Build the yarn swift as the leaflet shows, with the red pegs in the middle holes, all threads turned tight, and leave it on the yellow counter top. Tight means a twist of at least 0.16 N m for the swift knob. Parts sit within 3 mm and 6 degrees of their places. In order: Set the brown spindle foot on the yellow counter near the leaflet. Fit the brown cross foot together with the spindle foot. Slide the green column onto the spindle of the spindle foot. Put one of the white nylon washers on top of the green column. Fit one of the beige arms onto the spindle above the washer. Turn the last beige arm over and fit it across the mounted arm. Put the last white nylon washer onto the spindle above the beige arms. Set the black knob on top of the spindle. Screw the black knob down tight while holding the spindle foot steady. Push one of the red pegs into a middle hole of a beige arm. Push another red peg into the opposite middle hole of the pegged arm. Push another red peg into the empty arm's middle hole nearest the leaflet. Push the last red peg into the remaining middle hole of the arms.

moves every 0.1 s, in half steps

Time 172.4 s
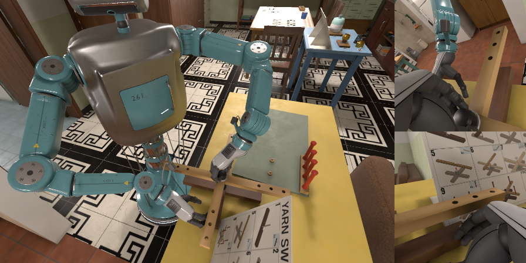C543 R497663323563572530544499410039t515520624i521574625m504574625e388604322 L516644345500600500585500553024t518473624i521434625m504435625e552575423

L500500500500532503500t499482494i500513496m501506498e487510478
L498500499500514500500t497481494i499514496m500506498
Lt496481494
hold
Lt495481494
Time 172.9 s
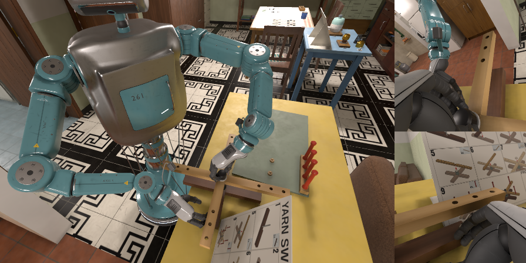C543 R497663322563572530544499410038t515520624i521574625m504574625e388604322 L515644346500600500590500544022t519472624i520435625m503436625e550576420

L501500498500520500500
L503500500500552500500t494483495i500512496
L501500498500558500500
L500500500500534500500
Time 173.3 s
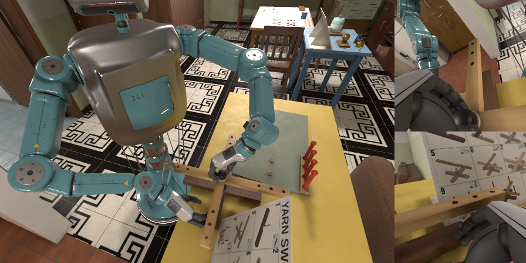C543 R497663322563572530544499410038t515520624i521574625m504574625e388604322 L516644345500600500598500519023t520473624i520434625m503436625e546579414

Lt492484495m501504498
Lm501503499
Lt491484495i501512496
Lt495488497i500509497m501503499
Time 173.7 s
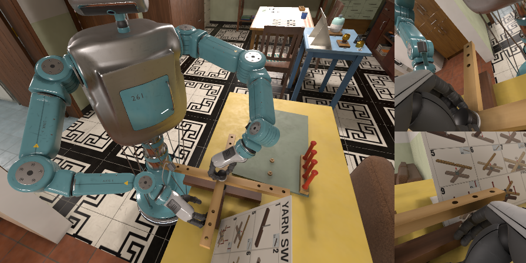C543 R497663322563572530544499410038t515520624i521574625m504574625e388604322 L516644345500600500599500515023t520473624i520434625m503436625e545579413

Ri500501500 L500500500t498496499i500503499m500501499
L500500500500500500500t500501500i499500500m500499500
L500500500500498500500t500501500i500499500
L500500500500492500500t499502500i500498500m500498500
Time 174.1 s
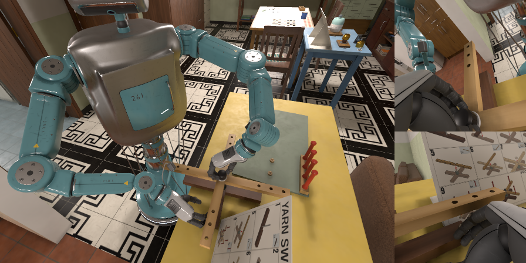C543 R497663322563572530544499410039t515520624i522574625m504574625e388604322 L516644345500600500599500516026t520475624i520433625m503435625e545579414

Ri499500501 L500500500500480500500t499502500i500497500m500497500
L500500500500468500500t499505500i500494500m500493500
L501500498500452500500t497505500m500493500e525482534
L501502498500440500500t496503500i501497500
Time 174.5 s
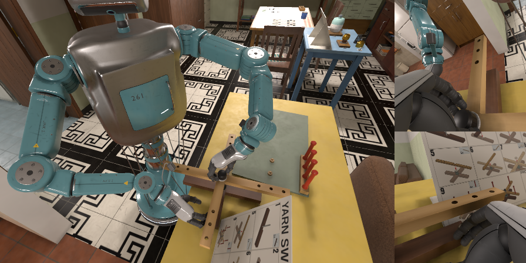C543 R497663322563572530544499410038t515520624i522573626m504574625e388604322 L515644345500600500593500538036t519479624i520427625m503429625e549577419

Ri498501500 L501500498500434500500m501498500
L500500500500438500500e518460526
L500500500499460502500t499500500
hold
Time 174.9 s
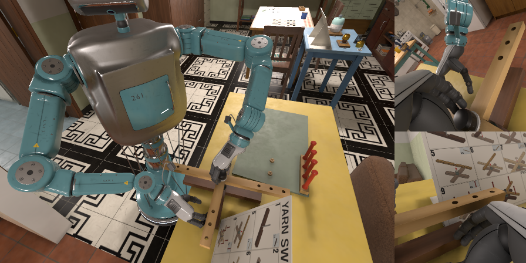C543 R497663323563572530544499410039t515520624i521574626m504574625e388604322 L515644345500600500570500571038t516480624i521427625m504427625e553570424

hold
L501500498
hold
Lt500495500i500505500m500505500
Lt500490500i500510500m500510500
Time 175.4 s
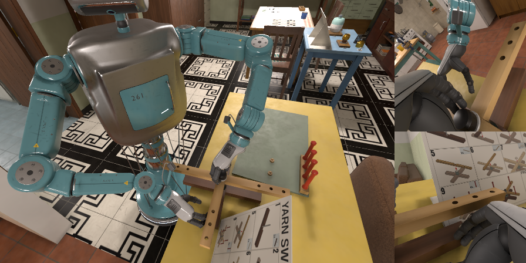C543 R497663323563572530544499410039t515520624i521574626m504574625e388604322 L515644345500600499569500572037t516479624i521428625m504427625e553570425

L501500498500502500500t500493499i500504499m500501500
Lt499500500i500501500m500500501
L501500498500502500500t500494499i500505499m500502500
L498500499500504500500t501482495i499513497m500508498
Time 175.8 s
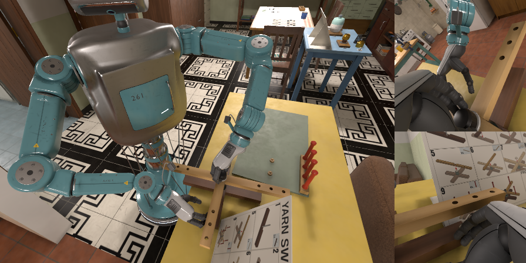C543 R497663323563572530544499410039t515520624i521574626m504574625e388604322 L516644345500600500570500571028t515475624i521432625m504431625e553570425

L500500500500512500500t503471490i499520494m500511496
L500500500500522500500t502478493i499514496m500507498
Ri499501500 L501500498500536500500t501482495i499511497m500505498
L501500498500550500500t500484495
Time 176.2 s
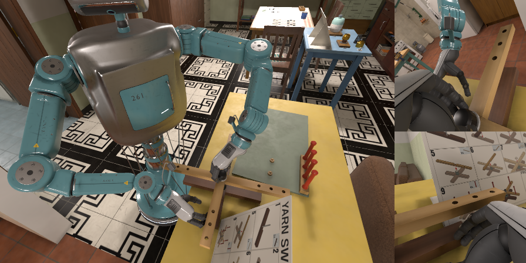C543 R497663323563572530544499410039t515520624i521574626m504574625e388604322 L516644345500600499581500559023t518472624i521434625m504434625e552574423

L501500498502546501500t498485496i500510497m501504499
L501500498500524500500i500511497
L498500499500508500500t495484495m501504499
Lt495483494i500512496
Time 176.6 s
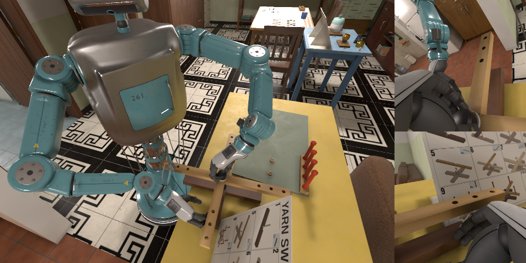C543 R497663323563572530544499410039t515520624i521574625m504574625e388604322 L516644346499600500591501541021t520471624i521435625m504435625e550577420

Lt494484494i500511496
L501500498501504498500t494485495
L501500498501520498500t493485495i500509497
L501500498500534500500e482502471
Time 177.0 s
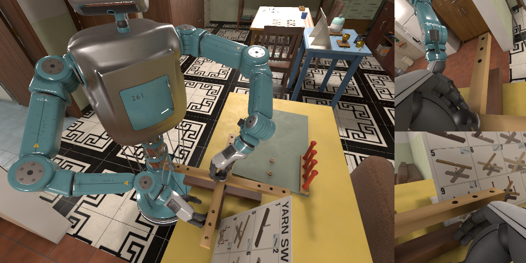C543 R497663323563572530544499410039t515520624i521574625m504574625e388604322 L516644346500600500593500536021t520471624i521436624m504435625e549578418

L500500497500526500500t493483495i499510497
L500500497500512500500
hold
Lt491484494
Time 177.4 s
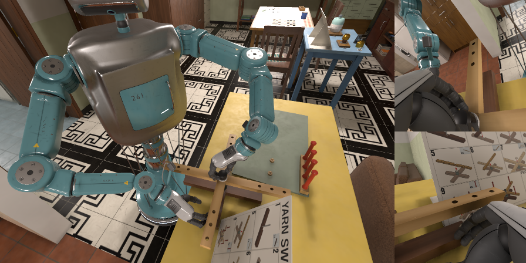C543 R497663323563572530544499410039t515520624i521574625m504574625e388604322 L516644346500600500597500525021t520471624i520436624m504435625e547578416

hold
Ri499500500 L500500497500512500500t490484494
L500500497500530500500
Ri500499500 L498500499500534500500
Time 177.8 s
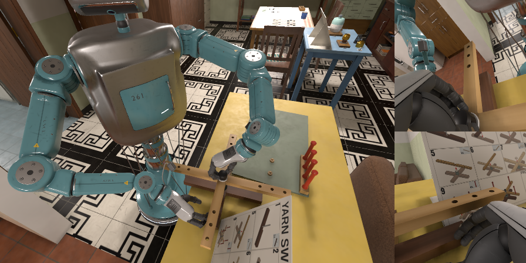C543 R497663322563572530544499410039t515520624i521574625m504574625e388604322 L516644346500600500599500513021t520471623i520436624m504435625e545578414

L498500499500520500500t489483494i501511497m501504498
hold
Li500508498m501506498
Ri499499500 Lt494485495i500501500m500507497
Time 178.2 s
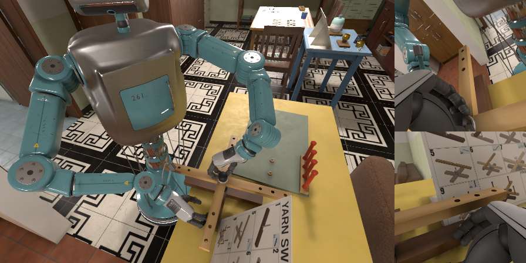C543 R497663322563572530544499410039t515520624i522574625m504574625e388604322 L516644346500600500600500508016t514470623i521443623m505433625e544579412

Lt495486495i500498500
Lt495487496
Lt497492498i500499500m500504499
Ri498498500 Lt500499500i500501500m500501500
Lt500501500i500501500m500499500
Lt500501500i500499500m500498500
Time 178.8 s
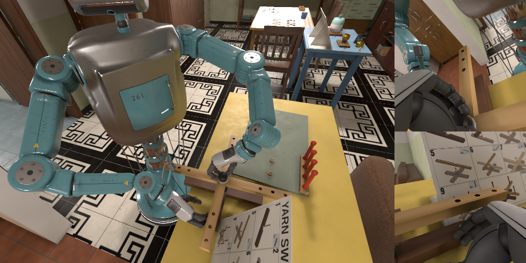C543 R497663322563572530544499410039t515520624i521574625m504574625e388604322 L516644346500600500600500507020t515472624i522442623m504432625e544579412

Lt499501499i500498500m500497500
L500500497t499502499i500497500m500497500
Lt499507500i500489502m500493500
Lt499508501i500488502m500495500
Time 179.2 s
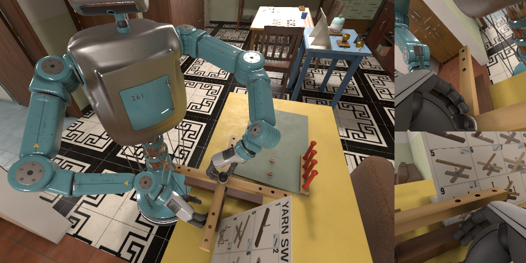C543 R497663322563572530544499410039t515520624i521574625m504574625e388604322 L516644345500600500600500507031t515477623i522435624m504427625e544579412

Lt499509501i500489502
Lt500504501i500494501
Ri499497500 Lt501500500
Rm500500501 Li500498500
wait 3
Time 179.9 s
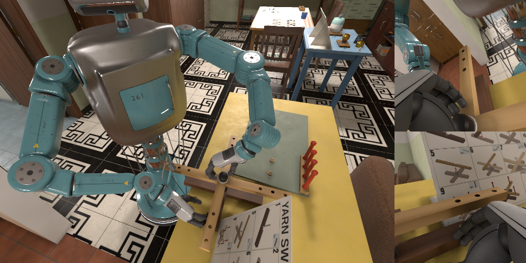C543 R497663322563572530544499410038t515520624i521574626m504574626e388604322 L516644345500600500600500507041t515481624i522425625m504425625e544579412

Rm500501500 L502500494
L504500491500498500500
Ri499497499m500501499 L503502490500488500500
L503502490500474500500
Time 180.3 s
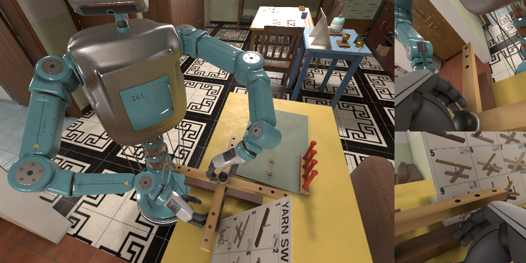C543 R497663322563572530544499410038t515520624i521574625m504573625e388604322 L516644344500600500599500514041t515481624i522425625m504425625e543579411

L502500494500446500500e531486538
L500500497500422500500
L500500500500412500500
L500500500500416500500e528450539
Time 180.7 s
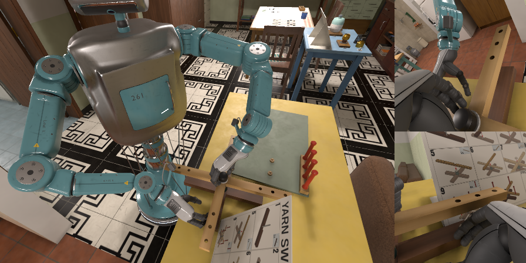C543 R497663322563572530544499410038t515520624i521574625m504573625e388604322 L516644343501600500577499563041t515481624i522425625m504425625e550575421

L498498499499444502500
Rm500502501
hold
hold
L501500498t500498500i500502500m500502500
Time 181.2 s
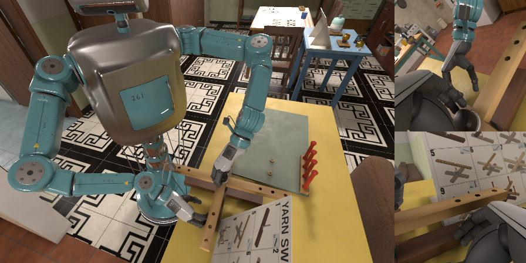C543 R497663322563572530544499410039t515520624i521574625m504574625e388604322 L516644343500600500566500575041t515481624i522425625m504425625e552569423

Lt500493500i500508500m500508500
L501502498500502500500t500495500i500505500m500505500
Lt501492499i499505499m500502499
L501500498500504500500t500500501i500502500m500502500
